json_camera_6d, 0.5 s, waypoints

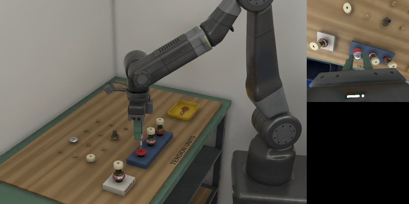R -46 96 1280, -1 89 45, 8 -45 89, 28. Camera 780, 0 -89 -46
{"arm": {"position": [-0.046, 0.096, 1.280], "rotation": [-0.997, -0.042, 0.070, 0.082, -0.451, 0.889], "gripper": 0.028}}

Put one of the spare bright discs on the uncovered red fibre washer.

{"arm": {"position": [-0.038, 0.104, 1.278], "rotation": [-0.997, -0.038, 0.069, 0.078, -0.449, 0.890], "gripper": 0.020}}
